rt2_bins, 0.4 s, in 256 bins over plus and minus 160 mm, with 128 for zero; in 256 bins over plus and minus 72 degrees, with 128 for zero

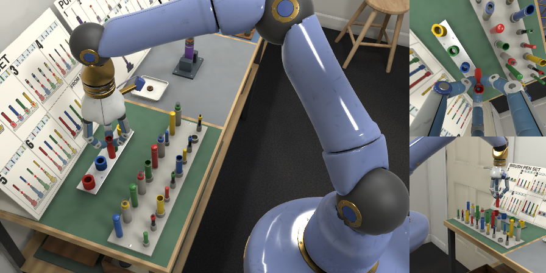R 583 -57 141, -1 0 -100, -50 86 0, 11, tips 0 -11 146, 12 7 146, -13 7 146. Base. Camera 257 420 801, 15 -64 -75, -95 -31 7

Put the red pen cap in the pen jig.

0 156 162 106 128 128 128 255 128 128 128 128 128 128 128 128 128 128 128 128
